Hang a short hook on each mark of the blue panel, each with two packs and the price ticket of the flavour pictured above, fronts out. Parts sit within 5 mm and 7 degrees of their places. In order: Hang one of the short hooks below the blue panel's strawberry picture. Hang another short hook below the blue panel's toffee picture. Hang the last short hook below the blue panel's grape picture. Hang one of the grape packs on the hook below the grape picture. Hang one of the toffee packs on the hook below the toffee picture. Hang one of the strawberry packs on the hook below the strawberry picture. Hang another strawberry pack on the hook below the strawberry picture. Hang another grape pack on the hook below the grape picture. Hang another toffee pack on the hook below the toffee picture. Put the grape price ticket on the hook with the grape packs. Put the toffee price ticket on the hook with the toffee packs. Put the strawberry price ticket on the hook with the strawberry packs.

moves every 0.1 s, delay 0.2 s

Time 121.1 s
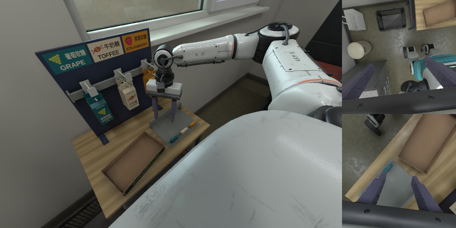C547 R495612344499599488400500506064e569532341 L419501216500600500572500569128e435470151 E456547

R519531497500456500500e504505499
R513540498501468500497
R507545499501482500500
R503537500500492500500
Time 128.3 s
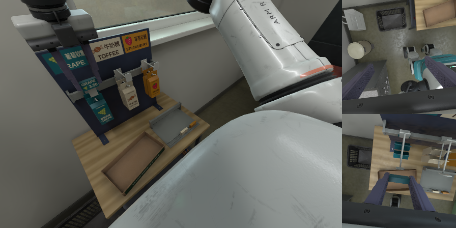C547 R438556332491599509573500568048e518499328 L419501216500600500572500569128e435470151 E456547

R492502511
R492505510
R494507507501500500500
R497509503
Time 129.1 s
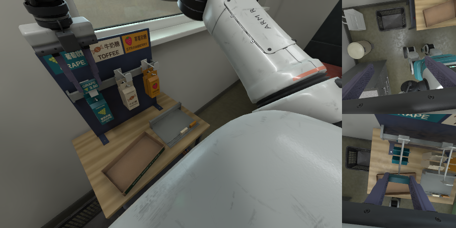C547 R434562336491599510573500568048e515502328 L419501216500600500572500569128e435470151 E456547

R499510501
hold
R500502501
hold
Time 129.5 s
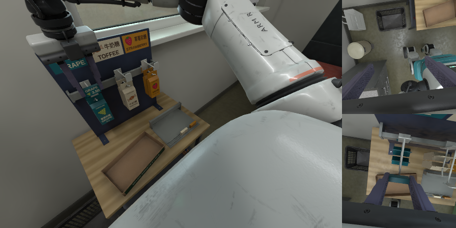C547 R434565337492599510573500568048e515504329 L419501216500600500572500569128e435470151 E456547

hold
R499500501500501500514
hold
R500501501500500500500
hold
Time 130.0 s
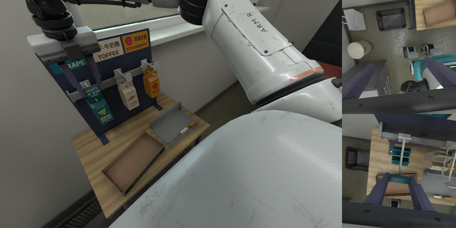C547 R434565337491599509574500568048e515504329 L419501216500600500572500569128e435470151 E456547

hold
hold
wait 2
R500492499
R502484497
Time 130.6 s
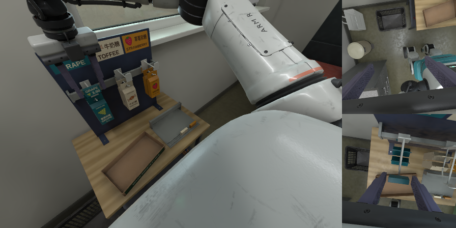C547 R434566337491599509574500568062e515504329 L419501216500600500572500569128e435470151 E456547

R505482494
R509485490e509488497
R517491482
R525497476500497500500
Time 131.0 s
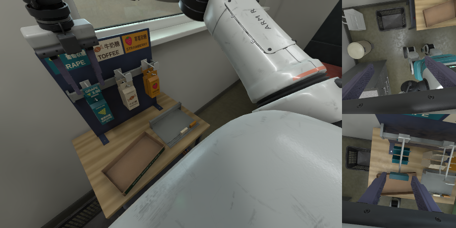C547 R436560335491599510574500568062e517500328 L419501216500600500572500569128e435470151 E456547

R533507481500486499500
R539517490500473499500
R540527503499462499500
R538532512499456499500
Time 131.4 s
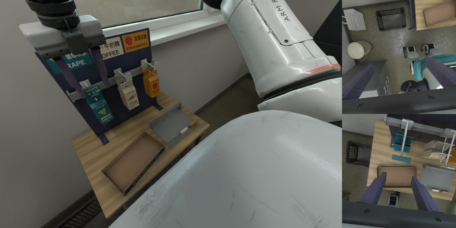C547 R447560327490599509563499578062e531499333 L419501216500600500572500569128e435470152 E456547

R538533516499453499500
R538533516499452499500e540527511
R538534516500452499500
R538534516500452499500
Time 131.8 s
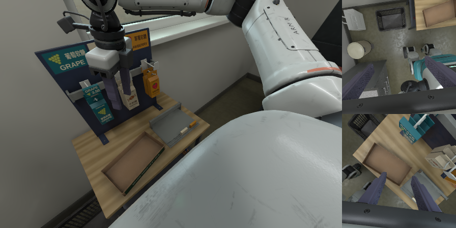C547 R464574332487599501502499600062e550512340 L419501216500600500572500569128e435470151 E456547

R538533517500452499500
R539533517500452499500
R539533517501451499500e527516497
R539533517501451499500
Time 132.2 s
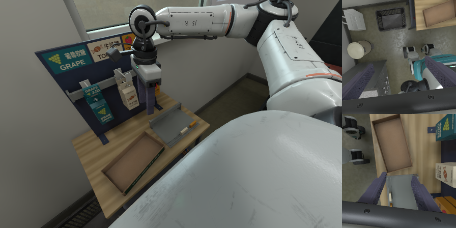C547 R481588339491599493435500576062e564523341 L419501216500600500572500569128e435469151 E456547

R539532517501452499500
R539533517500452499500
R539533518501452499500
R539534518501452500500
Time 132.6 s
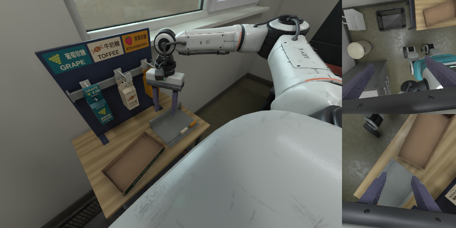C547 R498603346498599489401500514062e574530339 L419501216500600500572500569128e435470152 E456547

R537538517500455500500e514507494
R532542516500461500500e510507496
R521545511501473500500
R511546505501485500500
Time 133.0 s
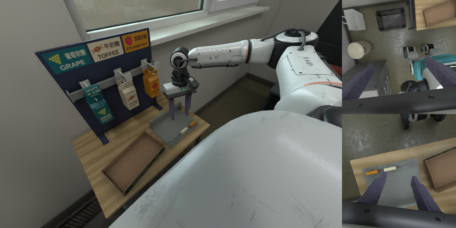C547 R514619354505599490414500448062e580534337 L419501216500600500572500569128e435470151 E456547

R503536502501494500500
R500524501
R500511501
R500503500
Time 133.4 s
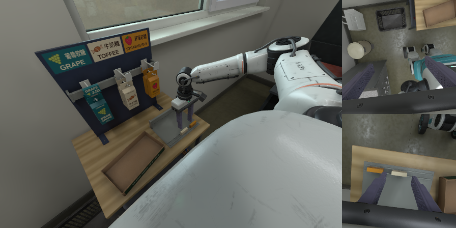C547 R519636356507599492427500432062e578538338 L419501216500600500572500569128e435469151 E456547

hold
hold
hold
R499505499
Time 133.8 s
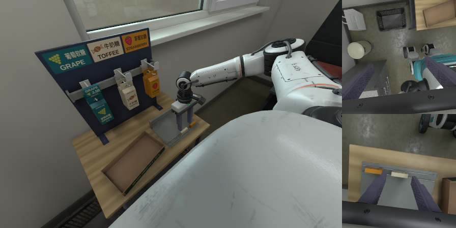C547 R519638356507599493426500432062e578538338 L419501216500600500572500569128e435469152 E456547

R499511499
R500515499
R500516499
R500516499
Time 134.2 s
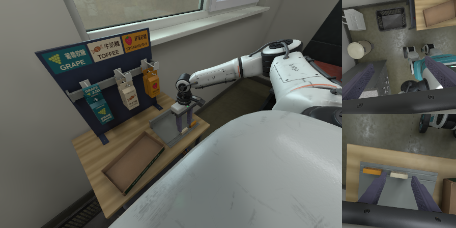C547 R519642356507599493426500432062e576540338 L419501216500600500572500569128e435469152 E456547

R500516500
R500514500
R500512500
R500507500
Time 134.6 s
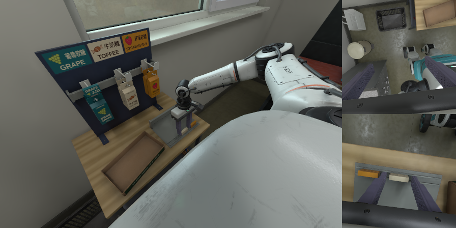C547 R519649356507599493426500433062e574542339 L419501216500600500572500569128e435469152 E456547

hold
hold
R500499500499500500497
R500500500499500500496
R500500500500500500500
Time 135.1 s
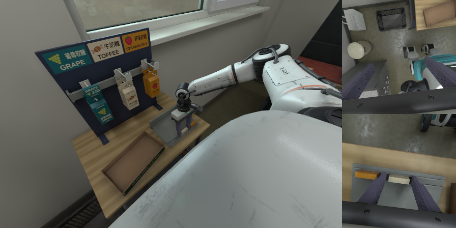C547 R519650356507599493426500432062e573543339 L419501216500600500572500569128e435469152 E456547

R500500500
R500500500500500500497
hold
R500500500500500500497
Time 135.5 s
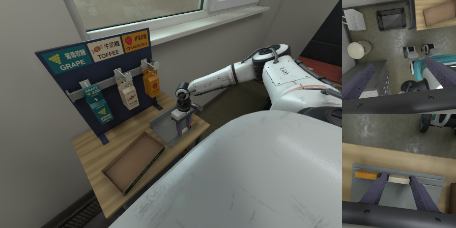C547 R519650356507599492426500432055e573543339 L419501216500600500572500569128e435469152 E456547

hold
R500500500500500500497
hold
R500500500500500500497
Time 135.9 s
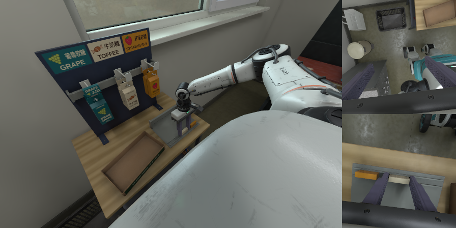C547 R519650356507599492426500432049e573543339 L419501216500600500572500569128e435469152 E456547

hold
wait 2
R500491500
R500481500
R500473501
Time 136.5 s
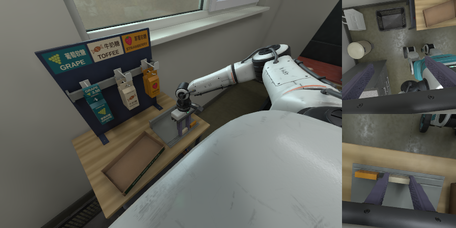C547 R519649356507599492426500432048e574542339 L419501216500600500572500569128e435469151 E456547

R500467500e510487497
R499458500500502500500
R497451499500506499500
R490449497500519499500
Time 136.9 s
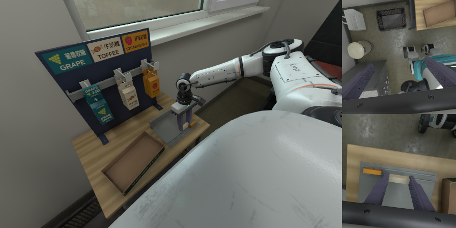C547 R519635356507600492425500433048e579537337 L419501216500600500572500569128e435469151 E456547

R482451495499533500500
R477456493499543500500
R474462493499548499500e492487503
R473465493499550499500
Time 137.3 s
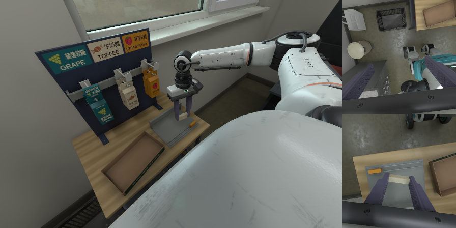C547 R512613354503599490404500472048e580533337 L419501216500600500572500569128e435469151 E456547

R473464494499550500500
R474464494499550501500
R474464495500550501500
R474465495500550500500e487486503
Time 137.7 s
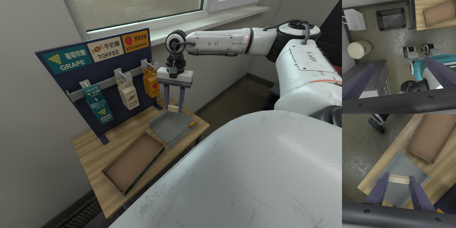C547 R500597351495599490410500544048e576528338 L419501216500600500572500569128e435469152 E456547

R473465494499550500500e487481502
R473464495499550501500
R474464496500550501500
R475465496500550501500
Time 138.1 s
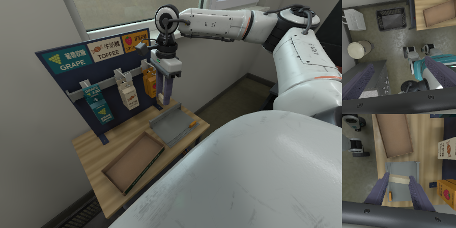C547 R489582349489599496465500594048e570521339 L419501216500600500572500569128e435469152 E456547

R475464496500550501500
R475464496500551501500e473473497
R474465498500549501500
R470471509500538500500
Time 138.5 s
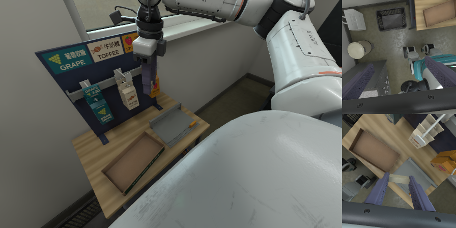C547 R478566347488599505538500592048e560511339 L419501216500600500572500569128e435469151 E456547

R467479520500526500500
R472490522500514500500
R482496518
R492499510
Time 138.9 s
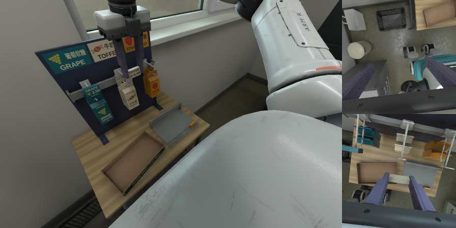C547 R465556353492599509573500568048e544504337 L419501216500600500572500569128e435469152 E456547

R498500503501500501500
hold
hold
R495501506
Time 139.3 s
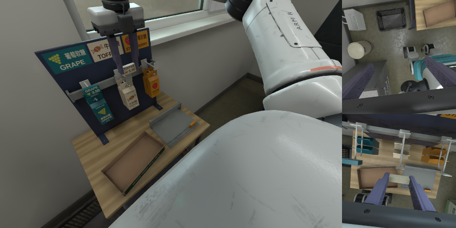C547 R463556356491599510574500568048e541504337 L419501216500600500572500569128e435469152 E456547

R491502510
R492505509
R494507507
R497509504
